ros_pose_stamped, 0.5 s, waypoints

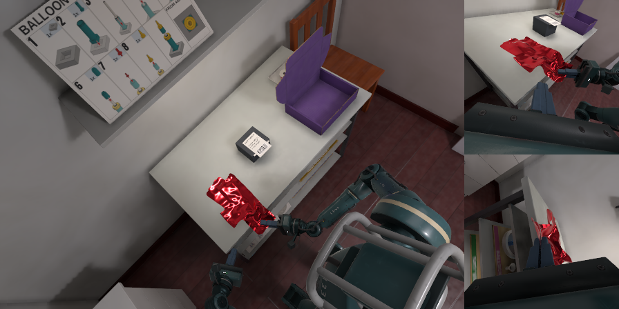R 426 -1 12, 83 53 -19, 23 -2 97, 2. L 418 168 114, 45 -72 -53, -85 -52 0, 0. Base. Camera 162 118 1247, 43 -19 -88, -71 -67 -20
right_pose: {position: {x: 0.4261, y: -0.0006, z: 0.0123}, orientation: {x: 0.419, y: 0.646, z: 0.580, w: 0.266}}
right_gripper: {position: 0.0018}
left_pose: {position: {x: 0.4180, y: 0.1680, z: 0.1142}, orientation: {x: 0.762, y: -0.427, z: 0.425, w: 0.237}}
left_gripper: {position: 0.0000}
base: {forward: 0.0000, left: 0.0000, turn_left: 0.000}

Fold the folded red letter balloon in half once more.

right_pose: {position: {x: 0.4227, y: 0.0068, z: 0.0726}, orientation: {x: 0.496, y: 0.691, z: 0.513, w: 0.118}}
right_gripper: {position: 0.0000}
left_pose: {position: {x: 0.4179, y: 0.1679, z: 0.1143}, orientation: {x: 0.759, y: -0.433, z: 0.422, w: 0.240}}
base: {forward: 0.0005, left: -0.0001, turn_left: 0.000}
